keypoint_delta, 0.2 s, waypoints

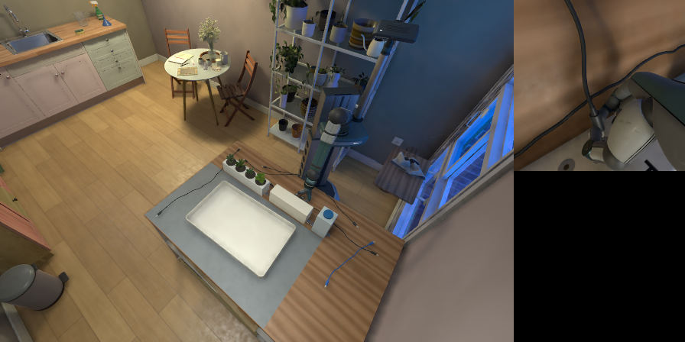R 289 1310 821, -74 66 -11, 64 64 -42, 4, tips 17 31 107, 19 54 108, 7 45 62. Base. Camera 2159, 1 77 63, 100 -2 0

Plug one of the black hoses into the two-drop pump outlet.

R498499497505505504499499507t500502498i501494496m500500500 B500500500
